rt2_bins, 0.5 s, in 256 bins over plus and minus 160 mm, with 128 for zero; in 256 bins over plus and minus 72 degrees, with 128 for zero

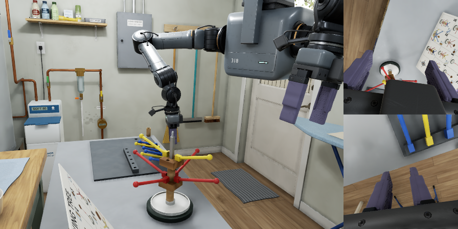R 306 -210 156, -4 7 -100, -54 -84 -4, 32. L 522 413 434, 12 -10 -99, 98 -15 14, 94. Base. Camera 1037 610 550, -64 -73 -24, -76 65 4

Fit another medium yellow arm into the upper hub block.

0 101 81 89 126 131 146 167 128 128 128 128 128 128 0 128 128 128
